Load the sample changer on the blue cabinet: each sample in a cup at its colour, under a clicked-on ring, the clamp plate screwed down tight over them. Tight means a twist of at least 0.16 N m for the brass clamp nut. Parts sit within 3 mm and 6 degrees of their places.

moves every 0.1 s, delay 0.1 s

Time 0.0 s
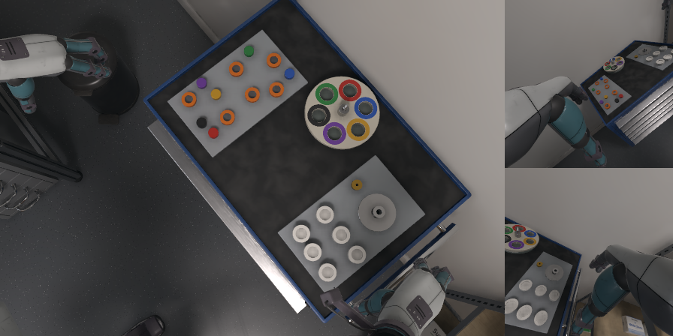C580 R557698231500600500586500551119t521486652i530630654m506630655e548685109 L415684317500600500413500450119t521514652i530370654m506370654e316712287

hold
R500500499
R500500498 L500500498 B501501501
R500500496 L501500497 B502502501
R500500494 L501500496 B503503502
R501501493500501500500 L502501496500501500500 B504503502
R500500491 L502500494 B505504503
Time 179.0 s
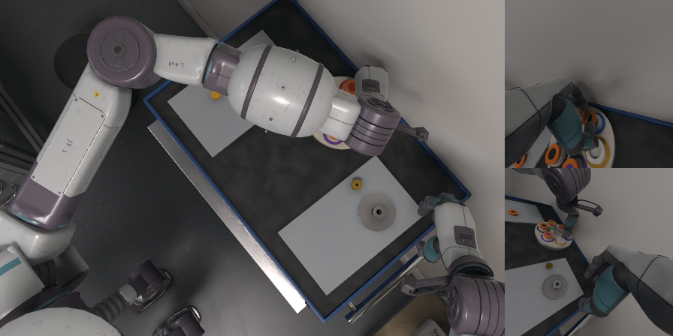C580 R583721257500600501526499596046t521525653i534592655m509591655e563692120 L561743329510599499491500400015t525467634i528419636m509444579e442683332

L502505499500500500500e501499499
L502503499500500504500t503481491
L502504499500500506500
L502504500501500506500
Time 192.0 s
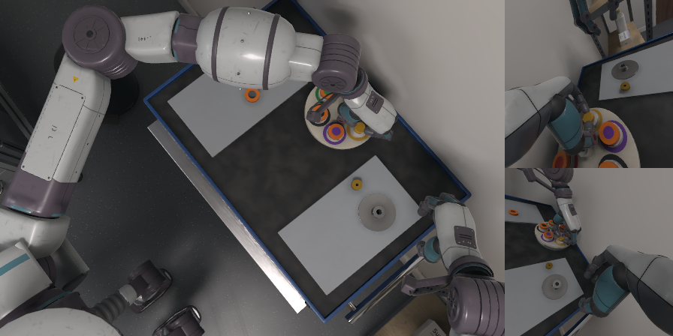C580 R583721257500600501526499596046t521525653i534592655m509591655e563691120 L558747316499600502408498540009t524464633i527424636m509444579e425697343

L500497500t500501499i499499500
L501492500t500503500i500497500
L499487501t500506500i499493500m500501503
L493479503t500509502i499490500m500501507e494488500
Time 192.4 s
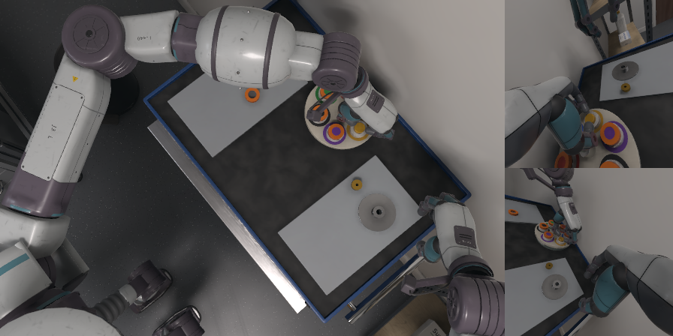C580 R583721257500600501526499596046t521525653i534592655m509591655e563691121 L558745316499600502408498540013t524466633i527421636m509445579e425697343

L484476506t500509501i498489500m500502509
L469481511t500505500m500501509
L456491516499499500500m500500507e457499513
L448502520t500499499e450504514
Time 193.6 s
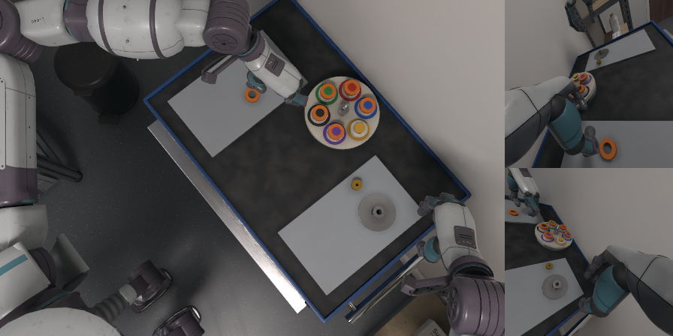C580 R583721257500600501526499596046t521525653i534592655m509591655e563692120 L507746335501600501408500538027t524474633i525409636m509445593e375702352

L472515511e474507497
L484512506e485504498
L492510503e492503498
L497507501e497502499
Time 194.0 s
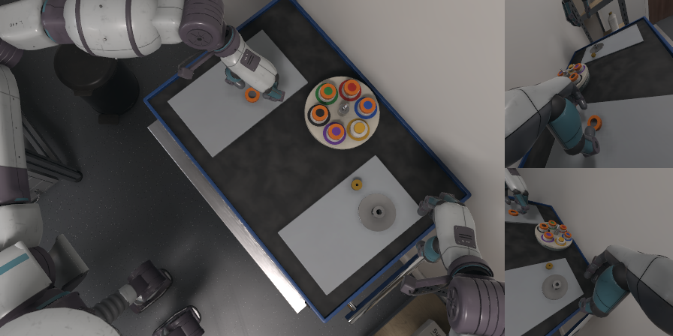C580 R583721257500600501526499596046t521525653i534592655m509591655e563691120 L497751339500600500407500538027t524474633i525409636m509445593e362706351

L499504501e499500500
hold
hold
hold
L501504500
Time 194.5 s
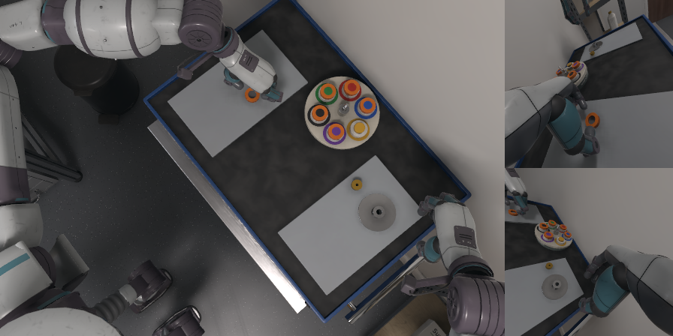C580 R583721257500600501526499596046t521525653i534592655m509591655e563691121 L496753339500600500407500538027t524474633i525409636m509445593e361706350

L501508499
L500511499499500500500
L499511499
L499508500
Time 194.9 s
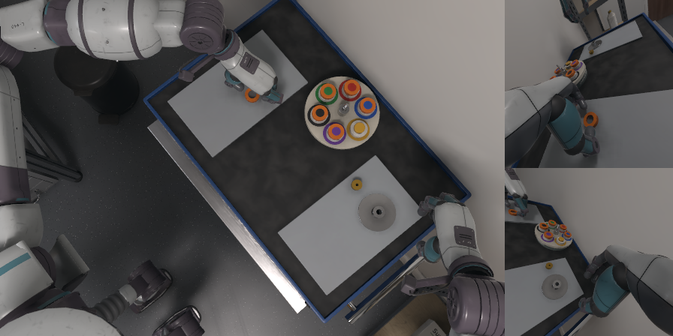C580 R583721257500600501526499596046t521525653i534592655m509591655e563691121 L496756339500600500407500538027t524474633i525409636m509445593e361707351

L500505500
hold
hold
hold
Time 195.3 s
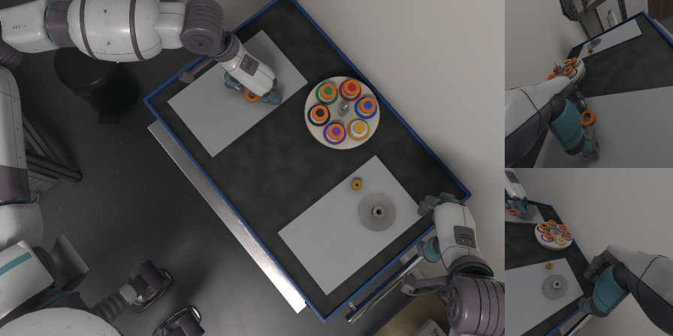C580 R583721257500600501526499596046t521525653i534592655m509591655e563691121 L496758339500600500407500538027t524474633i525409636m509445593e361708351

L500501500t500496500i500504500
Lt500493500i501508500
Lt500490500i501510500
L500500500t500490500i501511500
Lt500499500i500501499
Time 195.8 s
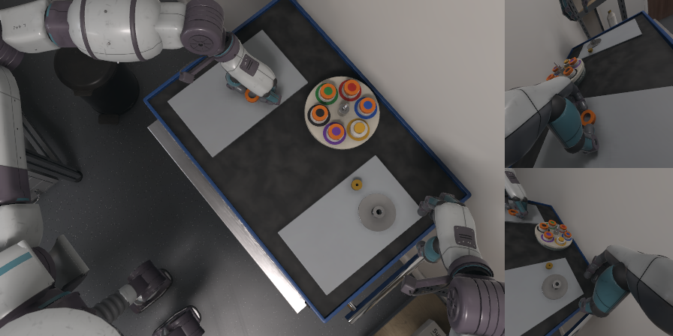C580 R583721257500600501526499596046t521525653i534592655m509591655e563691121 L496758339500600500407500538017t524468633i525416636m509445593e361708351

Lt501498497i501507496m500500498
Lt502490494i503514492m500501496
Lt502484493i503519491
Li503517492m500500496
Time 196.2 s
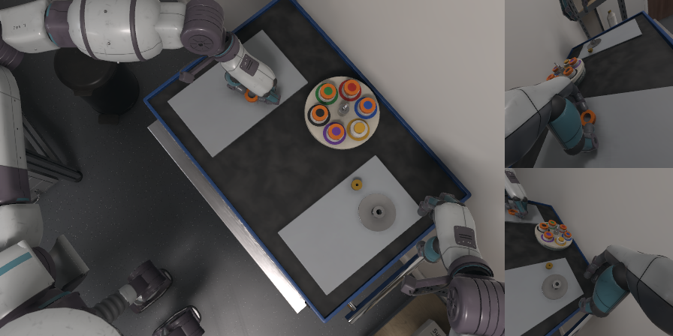C580 R583721257500600501526499596046t521525653i534592655m509591655e563691121 L496758339500600500407500538015t524468633i526418635m509445591e361708351

Lt502482493i504520491m500500496
L500496500m500500496
L500491500m500500496
L504481498
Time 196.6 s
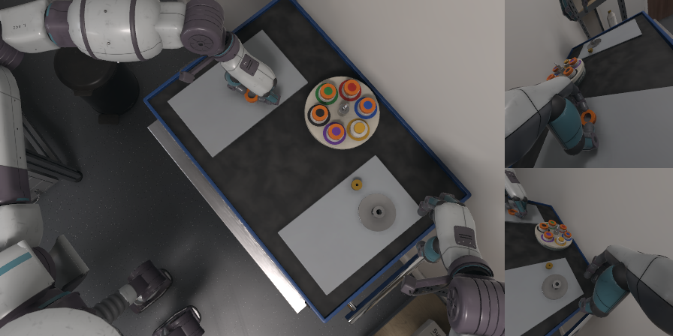C580 R583721257500600501526499596046t521525653i534592655m509591655e563691121 L496758339500600500407500538015t525467633i527418635m509446586e361708351

Re500500500 L511470495t501482492m500500496e512487501
L524464491e525482502
L538467487m500499497e539483503
L548474482e548483502
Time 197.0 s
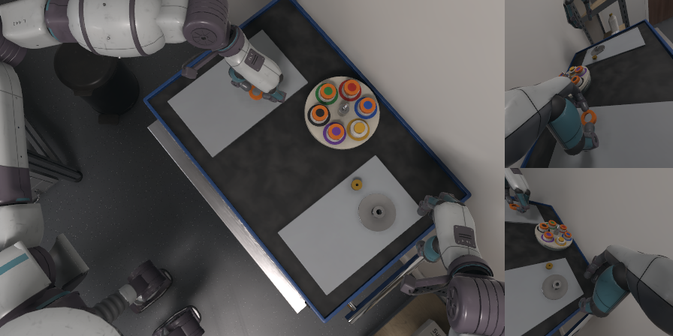C580 R583721257500600501526499596046t521525653i534592655m509591655e563691121 L499749338500600500407500538015t525467633i527418635m509446582e366703351

L552480481e551484500
L552484480e551487498
L553485480e552486495
L553488479e551489493
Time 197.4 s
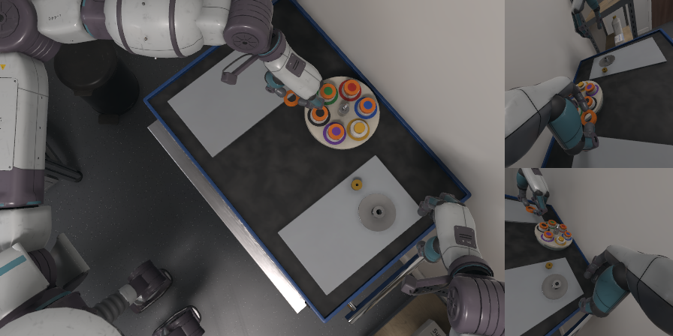C580 R583721257500600501526499596046t521525653i534592655m509591655e563691121 L521738330499600499407499538015t525467633i527418635m509445580e387697351

L553490479e553490490
L554492480e552492488
L551500481e550497487
L544505484e540499488
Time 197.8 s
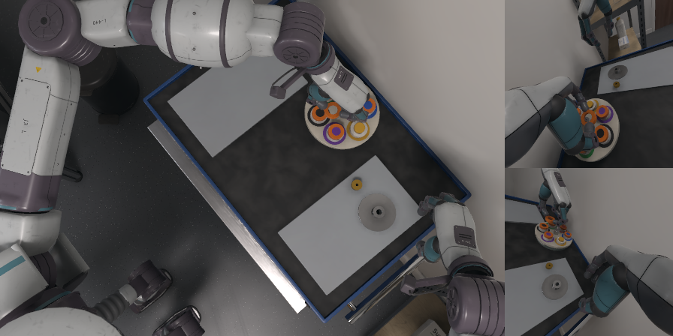C580 R583721257500600500526499596046t521525653i534592655m509591655e563692121 L543733321499600499407499538015t525467633i527418635m509445580e410693347

L532514488e528502491
L519517493
L508515498
L502510500
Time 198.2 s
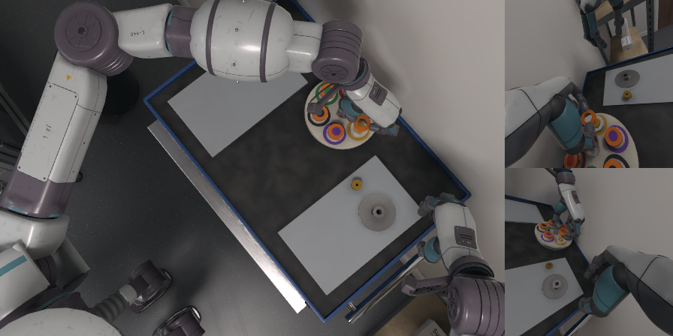C580 R583721257500600501526499596046t521525653i534592655m509591655e563691121 L558737315499600499407499538015t525467633i527418635m509445580e424693343

L500506500
L500504500500500499500
hold
hold
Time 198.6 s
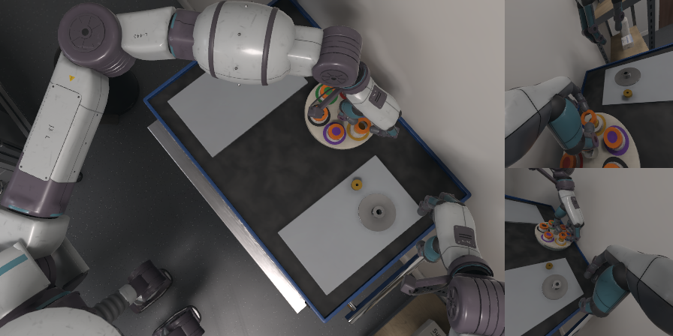C580 R583721257500600501526499596046t521525653i534592655m509591655e563692121 L558740315500600500407500538015t525467633i527418635m509445580e424695343

hold
L499504500503500500500
L498508500506500500500
L498509499506500500500
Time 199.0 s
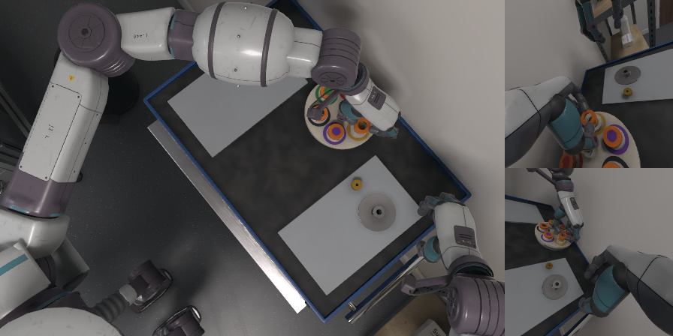C580 R583721257500600501526499596046t521525653i534592655m509591655e563692121 L558742316500600502407499538015t525467633i527418635m509445580e424695343

L499508499504500501500
L501506500
L501504501500500501500
L501504502497500502500
